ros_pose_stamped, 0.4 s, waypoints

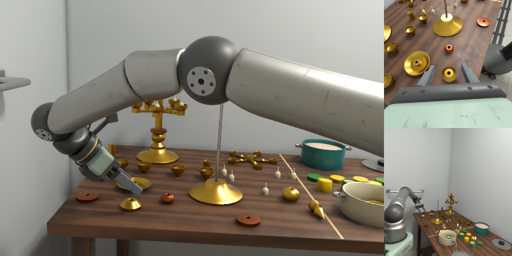R 645 130 60, -19 -71 -68, -97 26 0, 66. Base. Camera -4 566 376, 71 -67 -23, -68 -73 5
pose: {position: {x: 0.6450, y: 0.1304, z: 0.0597}, orientation: {x: 0.559, y: -0.728, z: 0.243, w: 0.315}}
gripper: {position: 0.0660}
base: {forward: 0.0000, left: 0.0000, turn_left: 0.000}

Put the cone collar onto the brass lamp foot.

pose: {position: {x: 0.6448, y: 0.1304, z: 0.0182}, orientation: {x: 0.558, y: -0.728, z: 0.243, w: 0.314}}
